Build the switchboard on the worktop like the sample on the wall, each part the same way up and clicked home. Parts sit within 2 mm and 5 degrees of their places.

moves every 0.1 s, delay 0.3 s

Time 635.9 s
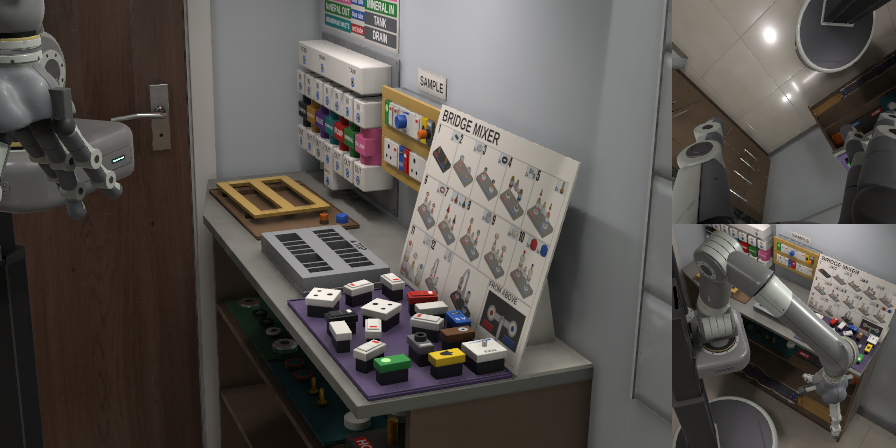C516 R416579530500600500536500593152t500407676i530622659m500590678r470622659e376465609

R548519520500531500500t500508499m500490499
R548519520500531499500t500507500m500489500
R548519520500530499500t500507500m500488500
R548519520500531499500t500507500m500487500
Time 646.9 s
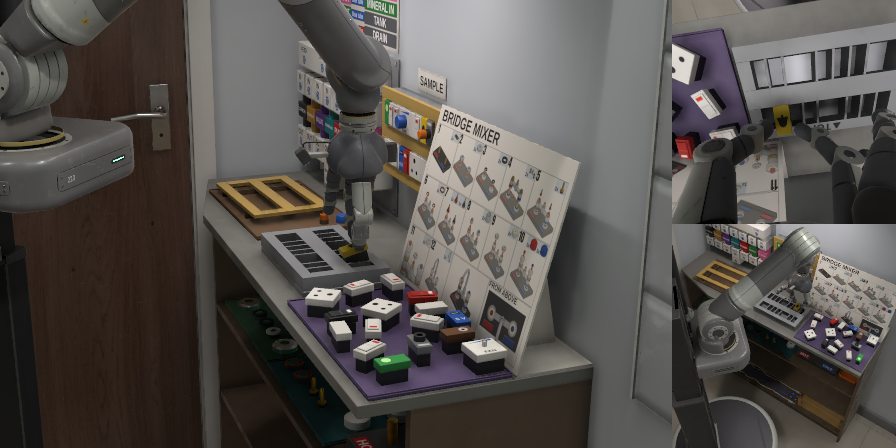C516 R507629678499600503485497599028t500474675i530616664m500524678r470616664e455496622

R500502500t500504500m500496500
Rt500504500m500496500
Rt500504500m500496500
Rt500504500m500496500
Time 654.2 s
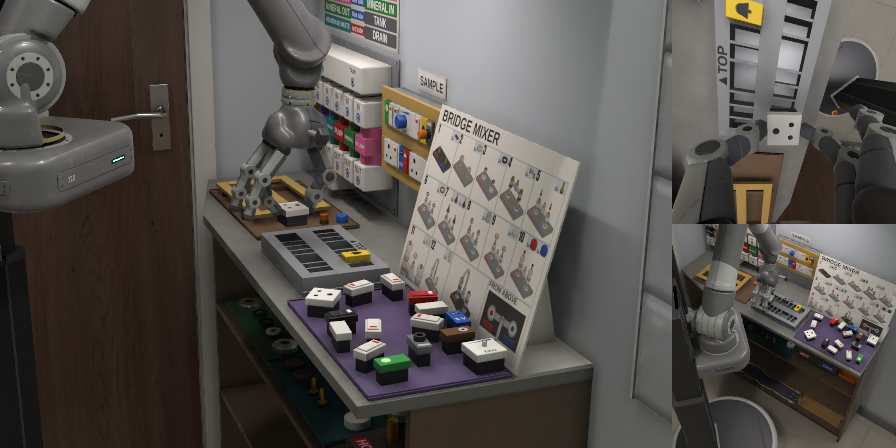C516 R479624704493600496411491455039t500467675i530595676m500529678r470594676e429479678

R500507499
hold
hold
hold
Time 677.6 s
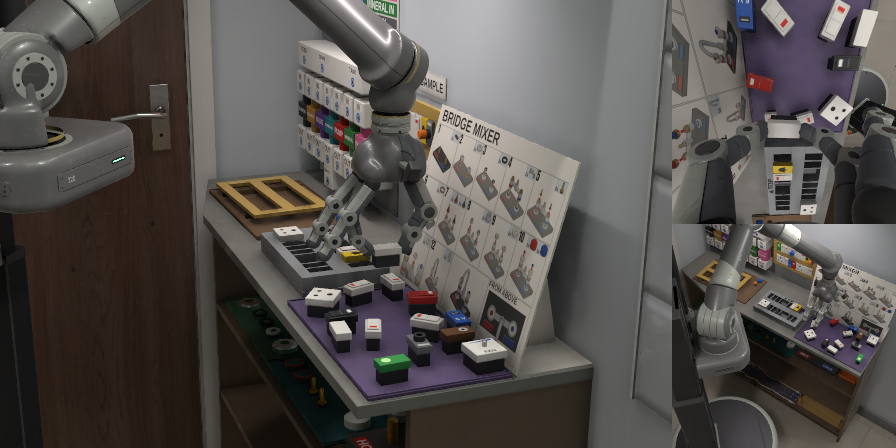C516 R518623646497600499404497471038t500468675i530608670m500529677r470608669e448504692

R482500552500499500500i500494503r500494503
R483501551500498500500t500520494m500469489r500496502
R484504547i500497501
R489509531501499501500
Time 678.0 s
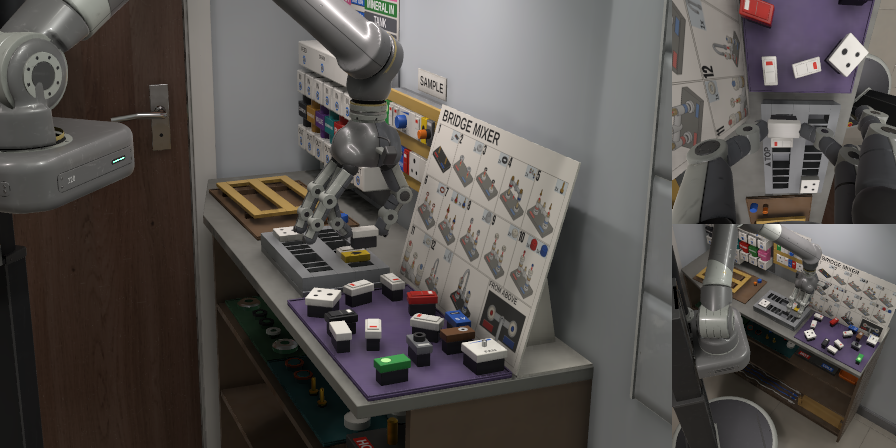C516 R509623672497600498405497469038t500468675i530599675m500530677r470598675e435502704

R495512515
R500512504
R500510501t500519494m500470489
hold
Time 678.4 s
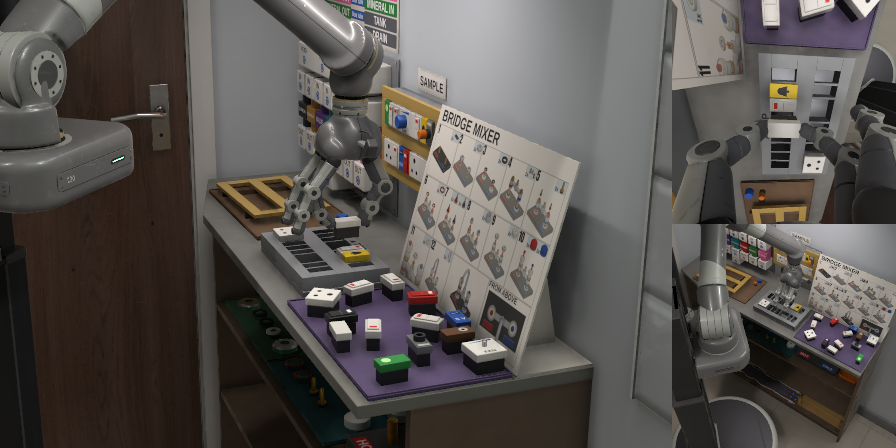C516 R503626689497600498406496467038t500468675i530595676m500530677r470595676e425503712

R500501499
R500500499
hold
hold
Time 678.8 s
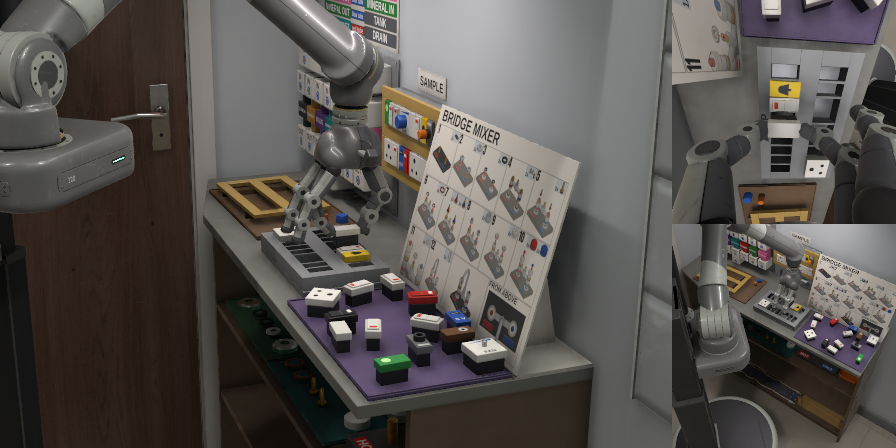C516 R503629690496600499406496467038t500468675i530595676m500530677r470595676e427505713

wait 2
R500503499500500499500
R500507499
R500509499
R500509500
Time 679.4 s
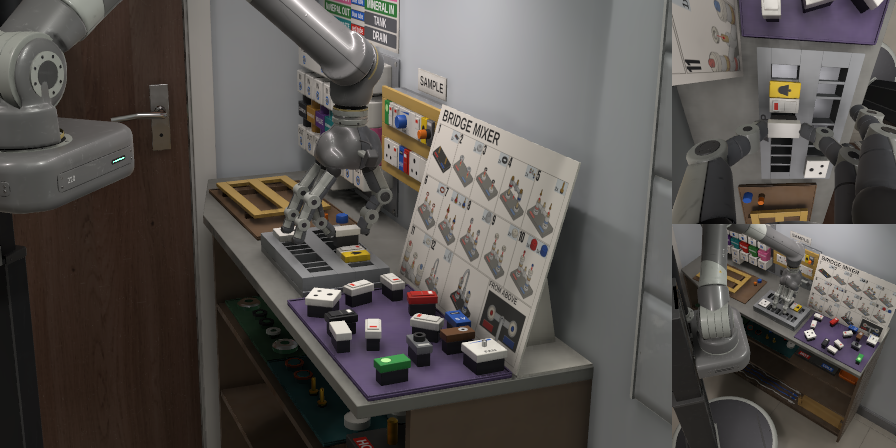C516 R503629689497600499406497467038t500468675i530595676m500530677r470595676e427505712

R500510500
R499511500
R499508500
hold
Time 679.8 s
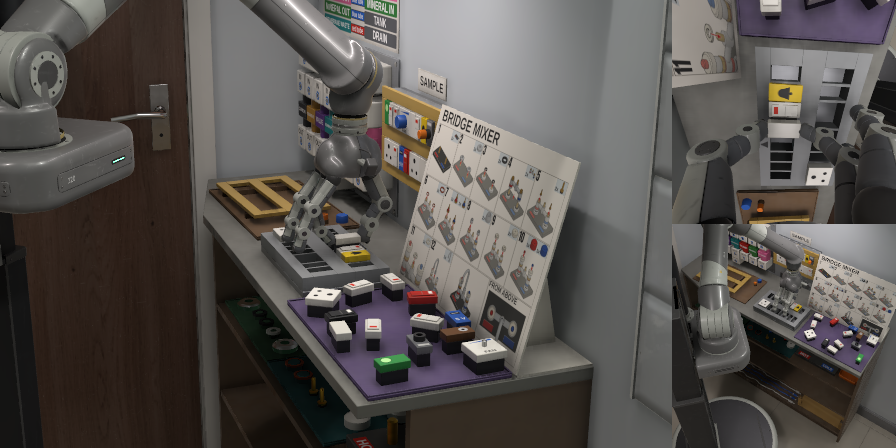C516 R503633689497600499406497467038t500468675i530595676m500530677r470595676e428507713

Rt500520494m500469489
hold
Rt500516496m500476493
R500501500t500505499m500492498
R500500500t500499500m500501500
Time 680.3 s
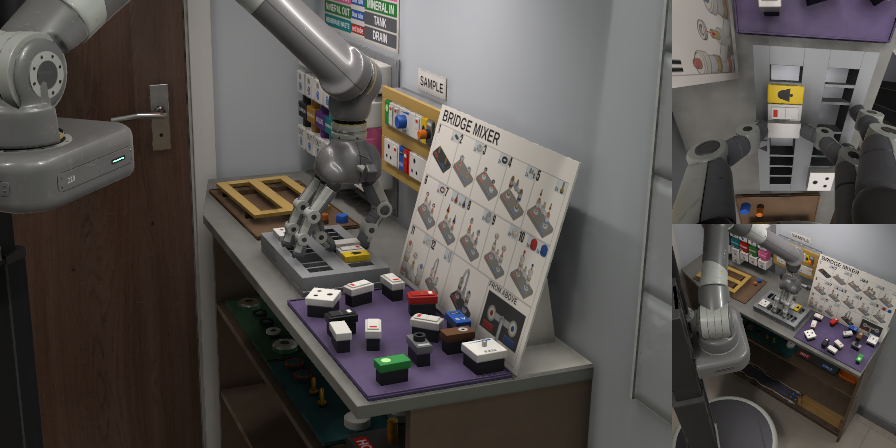C516 R503635689497600499406497467038t500468675i530595676m500530677r470595676e429508713

Rt500498500m500502500
R500498500t500497500m500502500
R500488500499500502500
R498478499498500505500
R486481496497500508500i500507497m500501500r500507497
R475491492497500509500t500499500i500516491m500502500r500516491
R478499493498500507500t500498500i500517491r500517490
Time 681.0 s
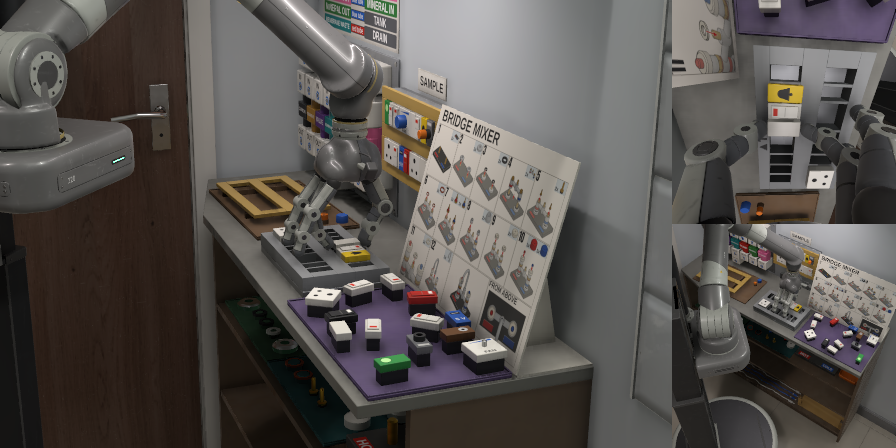C516 R503633689496600498406496467045t500465675i530595676m500533678r470595676e428508713

R489505496499500504500i500516490r500516490
R496512498i500514490r500514490
R499517499t500499501i500511491r500511491
R498520499r500507494
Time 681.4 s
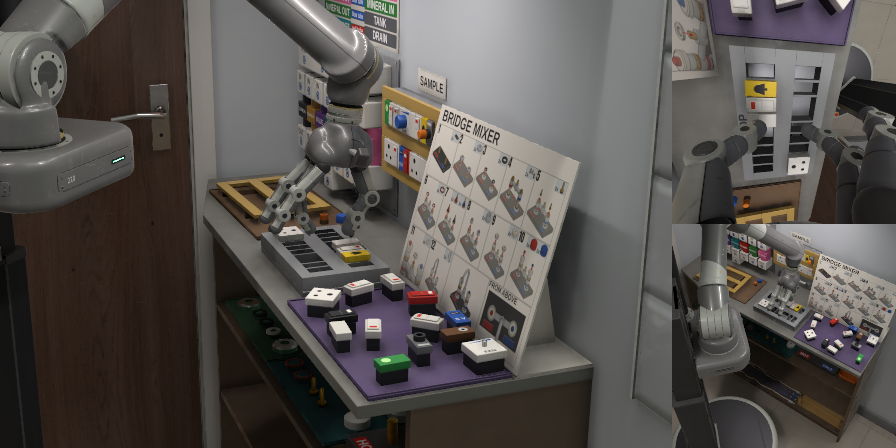C516 R495628687486599495407485467047t500464675i530608669m500534678r470608669e426505713

R497524499t500496502
R497520499499500503500t500494503
Rt500491504i500501499
Rt500489505
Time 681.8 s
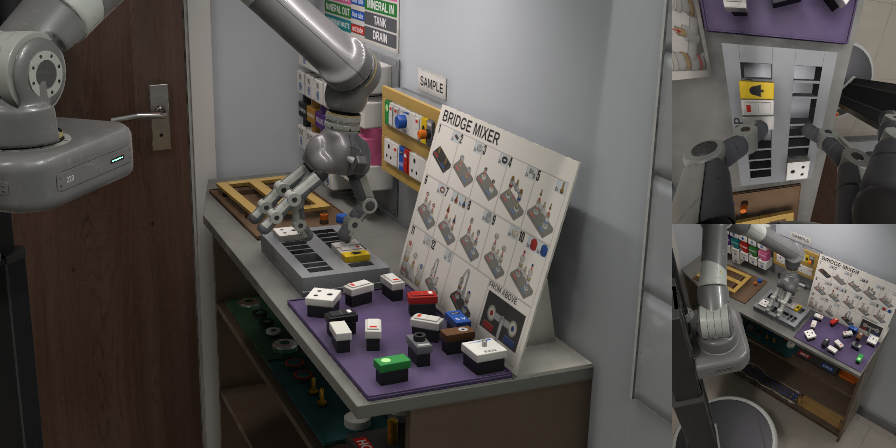C516 R495632686486599495407485467045t500466674i530622659m500535678r470622659e428507713

Rt500487506
R495516498t500482506m500504500r500501500
R493507498t500480506
R493498498t500479506i500501500
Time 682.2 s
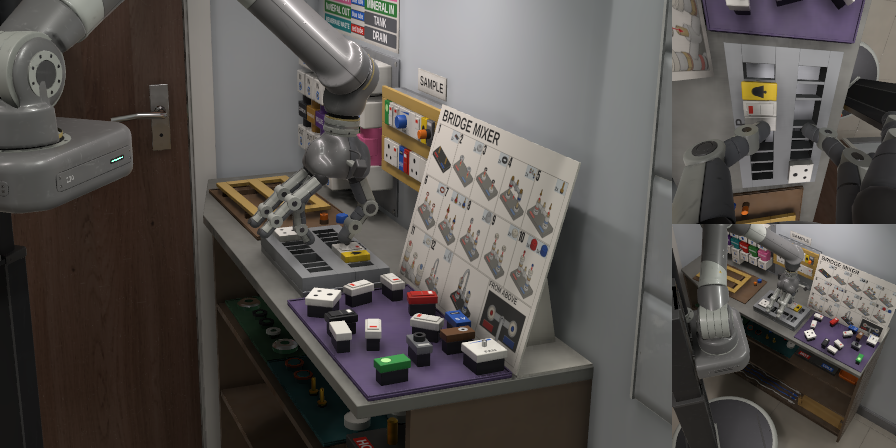C516 R496633687488599496407488467042t500470672i530623658m500535678r470623658e428507713

R496492499t500481504
R500489498t500484502
R505488485t500499500
R510489471500500500500t500508498r500500499
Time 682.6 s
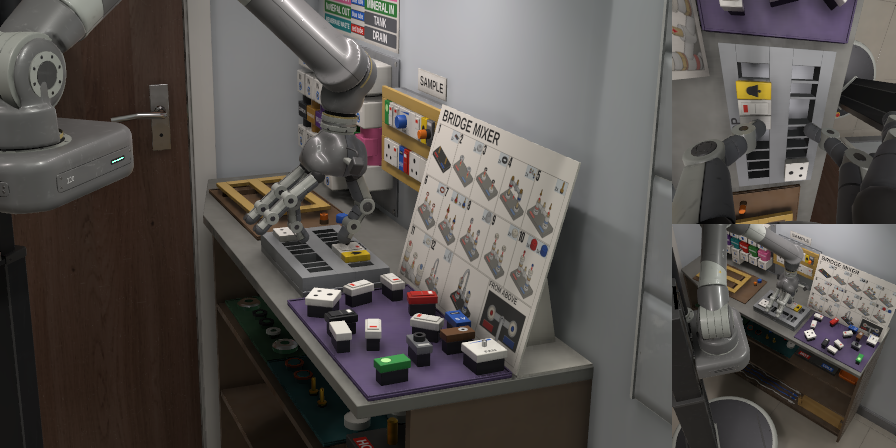C516 R494631686487599495407486467054t500461676i530624657m500538678r470624657e426505713

R515493459501500499500t500511498
R517498452501500498500r500501499
R518500449t500505499
R518500448500500498500
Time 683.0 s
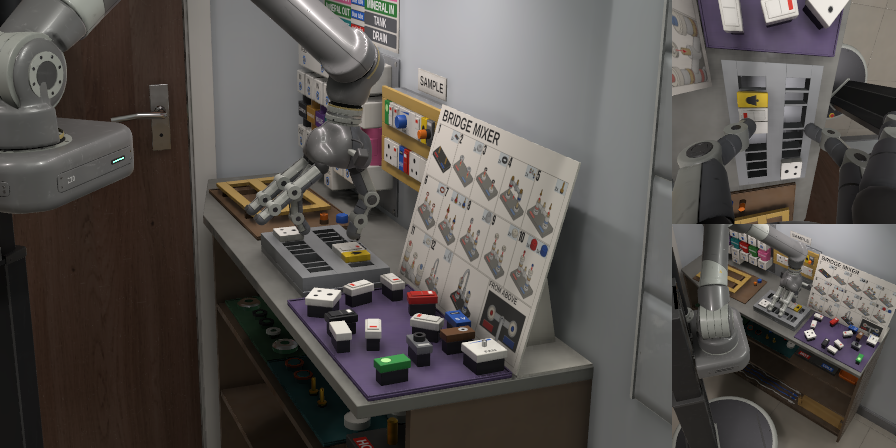C516 R495627682484599494407483467066t500449678i530625657m500539678r470624657e429503710

R519500448500501497500e526505478
R518500448501505497500
R518500449501519497500
R518500448500533498500
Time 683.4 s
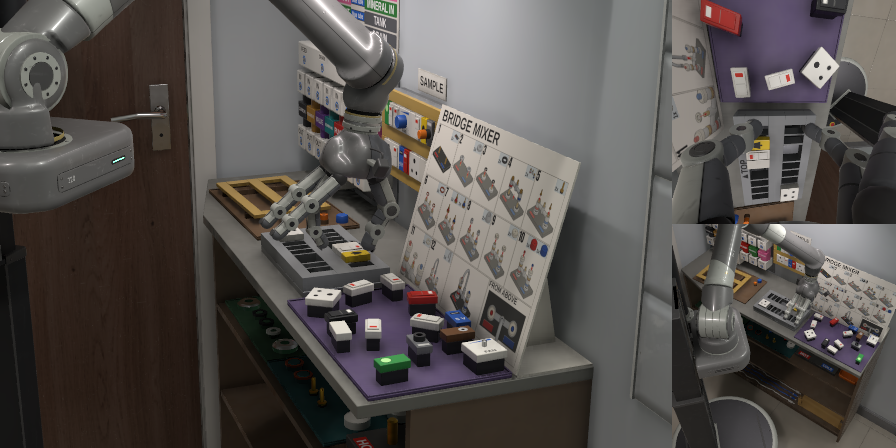C516 R504626658487599496407486467057t500459676i530625657m500539678r470625656e440503700

R518500449499540498500
R518500449499543497500
R518501449499544497500
R518501448499545497500
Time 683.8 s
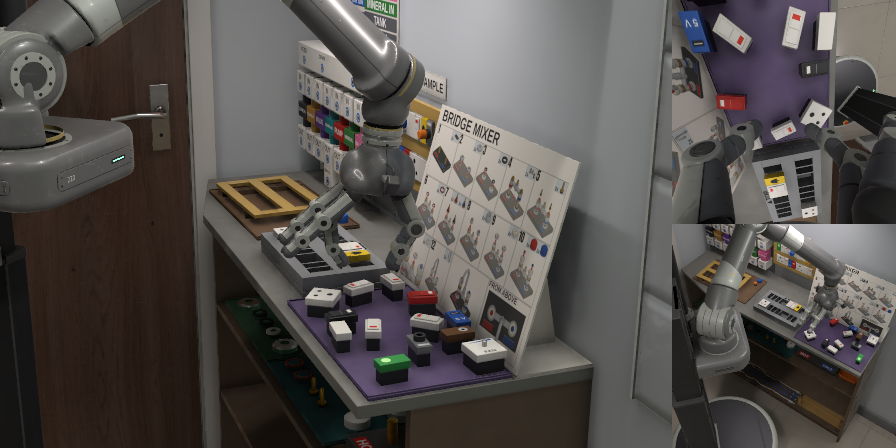C516 R512626635490599500401490493056t500459676i530625657m500539678r470625657e452508689

R518500449498545498500
R517501451498543498500
R515509457498537498500
R512518466498529498500
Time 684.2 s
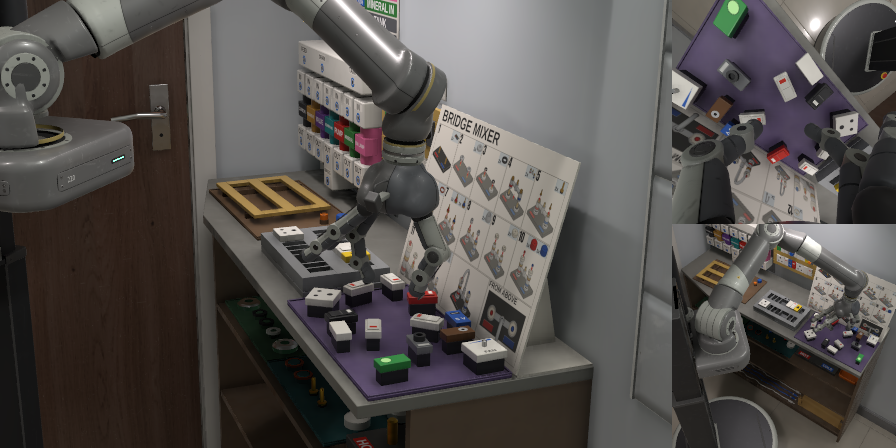C516 R520626616493600504414492550056t500459676i530625657m500539678r470625657e464519678

R507520481499517499500
R502517494
R499509501499500499500
R500503501
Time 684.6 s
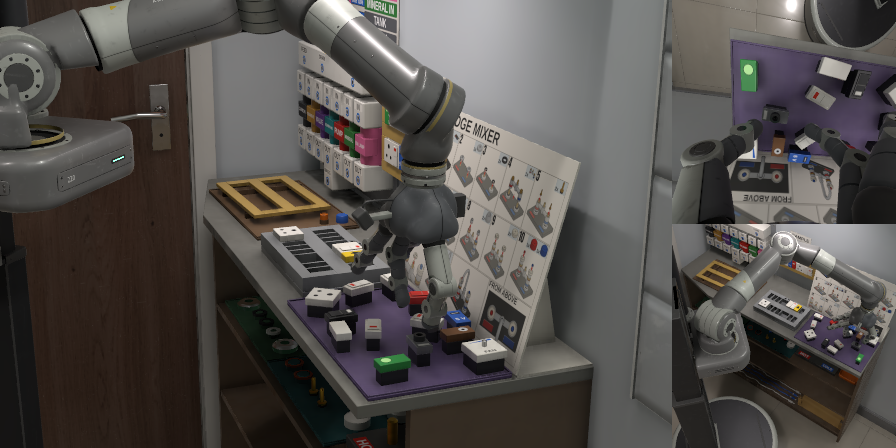C516 R528630594498600504462496593056t500459676i530625657m500539678r470625657e472532667

hold
hold
hold
hold
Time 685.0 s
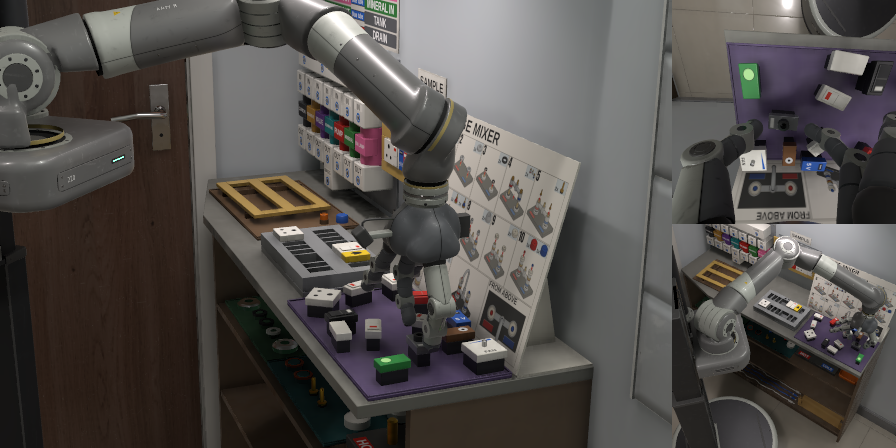C516 R528634593499600503467496594056t500459676i530625657m500539678r470625657e473535666

hold
R499509500500503500500t500505500m500497501
R499517501500505500500t500506500m500496501
R499513501500504500500m500495500
R500504500t500506500m500495500
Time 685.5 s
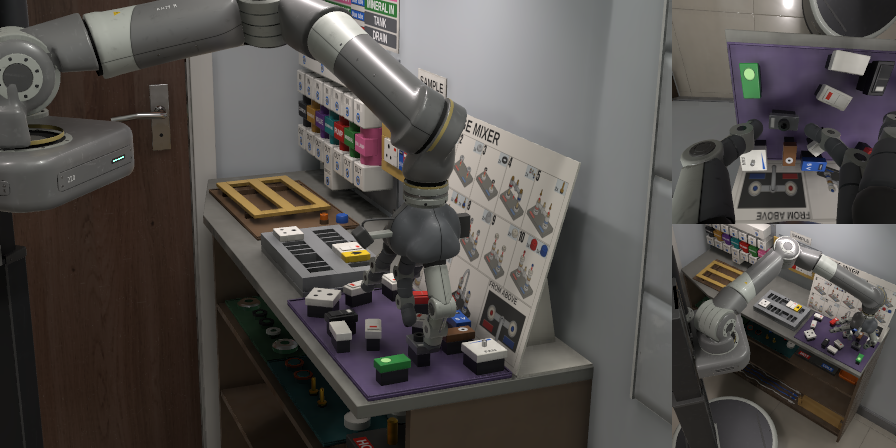C516 R528635593499600503467497595056t500459676i530625657m500539678r470625657e473535666

Rm500494500
R500497500t500510498i500498501m500486497r500497503
R500485500t500520494i500495504m500471490r500493506
R499471502500499500500t500522492i500493506m500468487r500493506
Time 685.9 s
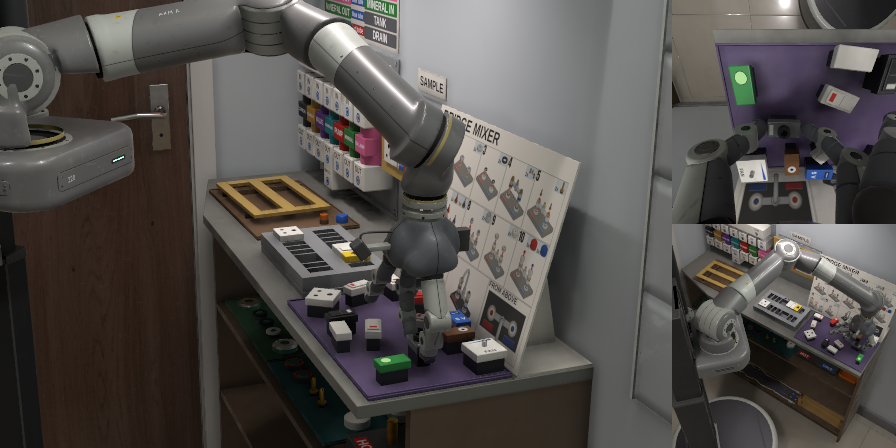C516 R528639593499600503472497596044t500465676i530625657m500533678r470625657e474539667

R497463509500495500500t500517494i500492506m500475491r500492506e492478510
R496465519500489500500t500513496i500492506m500480494r500492506
R493479534500480500500t500511497i500492506m500483495r500492506
R490493545500474501500t500511497i500492505m500484495r500492505
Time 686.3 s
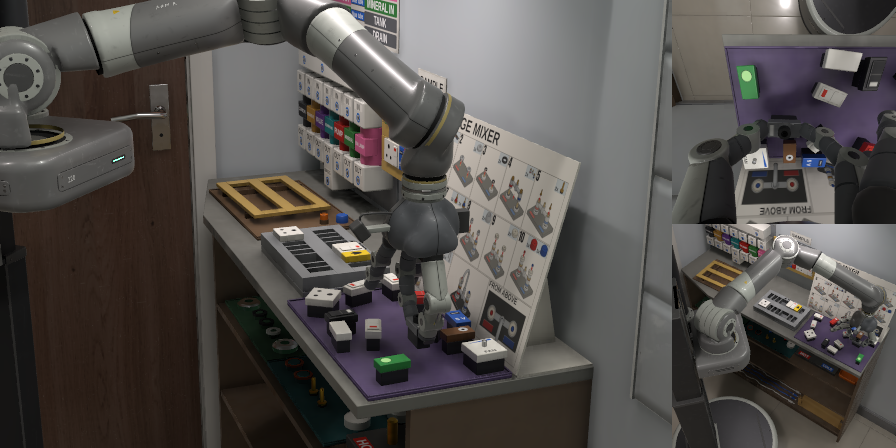C516 R528631594499600503471497596038t500468676i530619662m500530678r470619662e473534667

R489500549500471501500i500492505r500492505
R489501550500471501500i500492505m500483495r500492505
R489500549500471501500t500512496i500492505m500481494r500492505
R489500550501471501500i500492505r500492504
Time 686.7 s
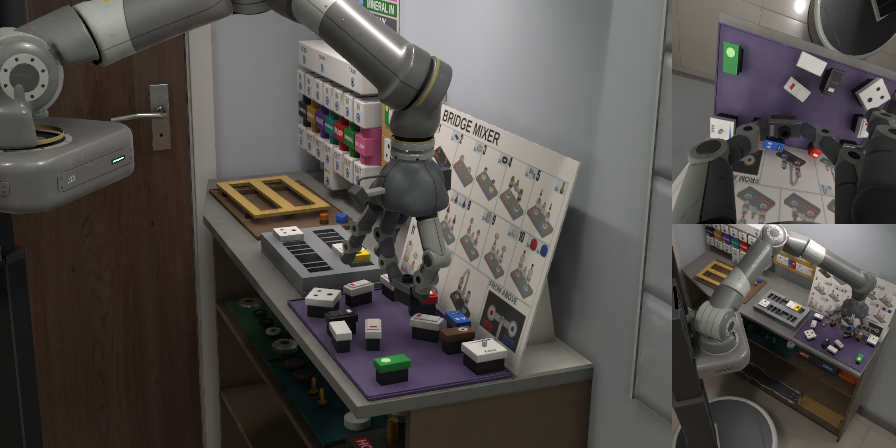C516 R524623609498600502442497581039t500468676i530609669m500531678r470609669e466524678

R489500550501471500500i500494503r500495502
R488500549500471500500t500513497m500480494r500497501
R488499549500472501500t500514496m500478493r500496501
R489499550500472501500i500498501
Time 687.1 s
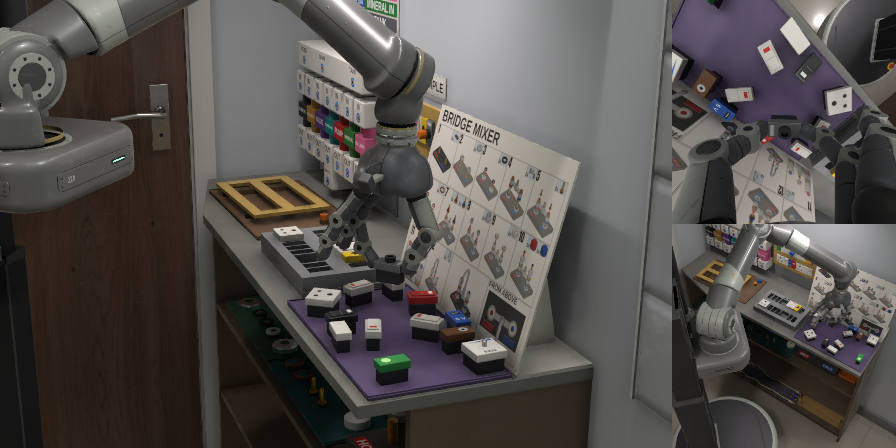C516 R520623629497600502415497552039t500468675i530601674m500531678r470601674e456515690

R489500549500471500500i500497501
R489501549501471500500
R489503545501474501500
R492505538500478501500
